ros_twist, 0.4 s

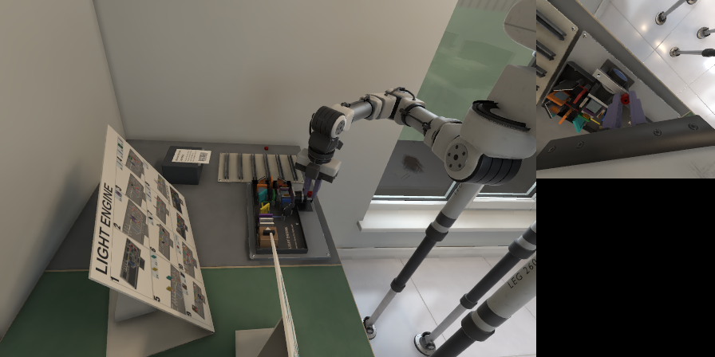R 568 -68 882, 0 0 -100, -94 35 -1, 14. Base. Camera 636 575 1389, 8 -80 -60, -98 -17 10

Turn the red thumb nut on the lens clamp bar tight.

twist: {linear: {x: 0.001, y: -0.001, z: 0.000}, angular: {x: 0.00, y: 0.00, z: 0.03}}
gripper: {position: 0.024}
cmd_vel: {linear: {x: 0.000, y: 0.000}, angular: {z: 0.000}}
